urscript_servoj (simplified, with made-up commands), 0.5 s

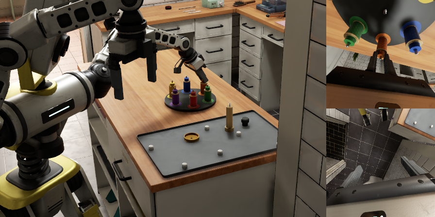R joints 152 -6 -131 51 -18 105 -137, 404 5 432, 0 0 -100, 0 100 0, 110. L joints 53 121 -100 62 136 -35 -11, 57 838 84, 22 45 -86, -90 44 0, 19. Torso joints 390. Base. Camera 1071 -747 848, -56 71 -43, 80 60 -5
right: servoj([2.6586, -0.1050, -2.2823, 0.8979, -0.3059, 1.8308, -2.3976])
right: rq_move(0)
left: servoj([0.9222, 2.1178, -1.7482, 1.0740, 2.3810, -0.6163, -0.1958])
left: rq_move(210)
set_torso([0.390])
set_base([0.000, 0.000, 0.0000])

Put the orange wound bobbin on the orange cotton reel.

left: servoj([0.9201, 2.1200, -1.7480, 1.0787, 2.3800, -0.6138, -0.1931])
left: rq_move(186)
